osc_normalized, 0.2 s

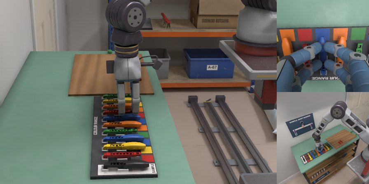R 731 320 48, -4 0 -100, 0 100 0, 2, tips 18 -9 147, 18 10 147, -18 10 147, -18 -9 147. Base. Camera 798 1325 511, -8 -92 -38, -100 8 2

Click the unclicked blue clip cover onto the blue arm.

[0.000, 0.000, -0.003, 0.000, 0.000, 0.000, 1.00, 0.000, 0.017, 0.000, 0.000, -0.019, 0.000, 0.000, -0.019, 0.000, 0.000, 0.019, 0.000, 0.000, 0.000, 0.000]
